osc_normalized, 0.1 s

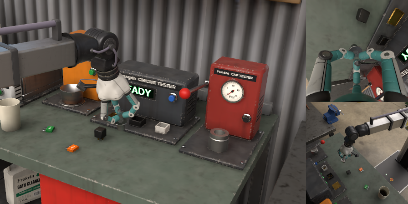R 755 -182 1002, 32 -7 -95, 92 -22 33, 12, tips 0 -15 132, 12 7 132, -12 6 132. Camera -160 -728 1504, 83 40 -39, 45 -89 5

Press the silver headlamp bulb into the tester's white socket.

[0.116, -0.057, 0.002, -0.005, -0.007, 0.005, 1.00, 0.000, 0.000, 0.000, 0.000, 0.000, 0.000, 0.000, 0.000, 0.000]
